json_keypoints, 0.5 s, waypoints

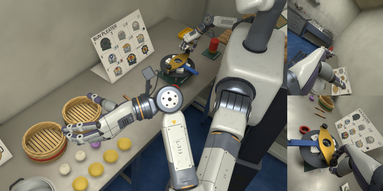R 333 -563 134, 0 0 -100, 86 51 0, 34, tips 15 22 125, 24 71 125, 6 71 126, -10 40 65, -22 39 60. L 437 474 667, 98 -4 -22, -3 -100 4, 96, tips 15 12 123, 21 -106 124, 4 -106 125, -13 -107 122, -28 -104 102. Base. Camera 158 839 1220, 20 -64 -74, -94 -35 4
{"right": {"points": [333.1, -562.6, 253.5, 309.5, -576.7, 133.6, 356.1, -549.2, 133.4], "thumb": [15.0, 22.3, 124.6], "index": [24.2, 71.4, 125.5], "middle": [6.5, 71.4, 125.6], "ring": [-9.7, 40.4, 65.5], "little": [-21.7, 39.2, 59.9]}, "left": {"points": [319.9, 478.7, 693.4, 435.4, 416.5, 669.6, 438.6, 532.3, 664.9], "thumb": [15.0, 12.0, 123.1], "index": [21.1, -105.6, 124.2], "middle": [4.0, -106.2, 125.3], "ring": [-12.6, -106.9, 121.5], "little": [-28.2, -104.4, 102.2]}, "base": [0.0, 0.0, 0.000]}

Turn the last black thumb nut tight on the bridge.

{"right": {"points": [333.1, -562.8, 252.9, 333.7, -589.8, 132.9, 332.4, -535.7, 133.0], "thumb": [14.6, 21.9, 124.6], "index": [24.3, 72.2, 125.5], "middle": [6.5, 71.5, 125.6], "ring": [-9.7, 40.2, 65.6], "little": [-21.5, 39.2, 60.0]}, "left": {"points": [321.2, 478.3, 692.9, 436.6, 416.1, 668.9, 439.9, 531.9, 664.2]}, "base": [-0.1, -0.1, 0.001]}
